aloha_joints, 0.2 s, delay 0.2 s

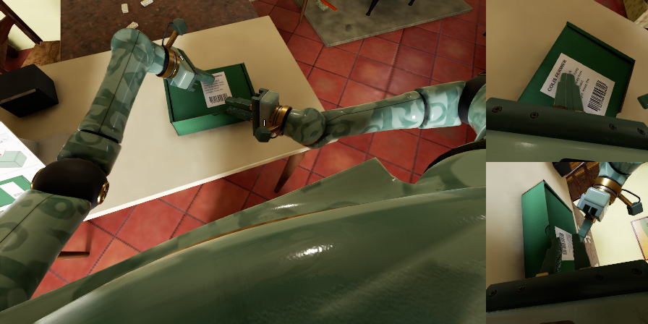R joints 45 59 -85 122 -45 -35 38, 452 -121 113, 75 62 -21, 30 -4 95, 18. L joints 56 -5 -38 56 82 -81 -27, 581 -101 92, 10 -70 -71, -98 -17 3, 0. Torso joints 318. Base. Camera 127 -21 549, 36 -14 -92, -38 -93 0
[0.973, -0.088, -0.662, 0.972, 1.429, -1.407, -0.469, 0.00, 0.786, 1.025, -1.491, 2.124, -0.786, -0.604, 0.663, 0.17, 0.318, 0.000, 0.000, 0.000]

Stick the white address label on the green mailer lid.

[0.951, -0.122, -0.714, 1.033, 1.305, -1.333, -0.390, 0.24, 0.690, 1.342, -1.376, 2.268, -1.077, -0.487, 0.949, 0.25, 0.318, 0.000, 0.000, 0.000]
